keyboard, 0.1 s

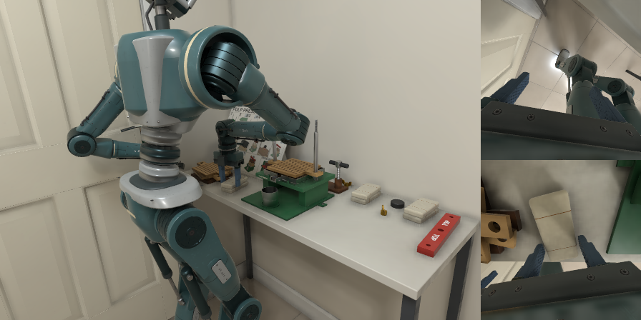R -66 433 1106, 0 100 -1, 80 -1 -59, 62. L -299 523 1143, 4 99 -10, 83 -9 -55, 110. Base. Camera 1239, -2 30 95, 100 7 0

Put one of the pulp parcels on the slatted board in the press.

R> x3
